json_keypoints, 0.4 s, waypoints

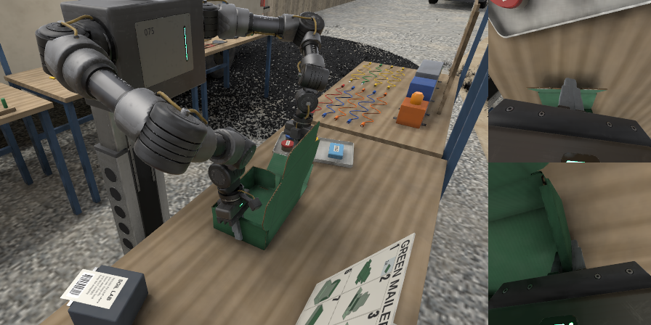R 456 -132 821, 20 0 -98, 0 -100 0, 9. L 453 276 871, 0 -15 -99, 98 -20 3, 0. Base. Camera 784 -698 1483, -42 73 -54, 86 50 2
{"right": {"points": [431.4, -132.3, 938.8, 455.7, -117.4, 821.3, 455.8, -146.3, 821.2]}, "left": {"points": [453.3, 293.1, 989.3, 463.0, 273.7, 870.9, 443.4, 277.7, 870.3]}, "base": [0.0, 0.0, 0.000]}

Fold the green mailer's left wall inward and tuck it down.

{"right": {"points": [431.1, -131.3, 938.5, 455.5, -120.9, 821.0, 455.6, -140.9, 821.0]}, "left": {"points": [456.5, 341.3, 938.7, 467.1, 303.1, 825.0, 447.1, 303.9, 824.7]}}
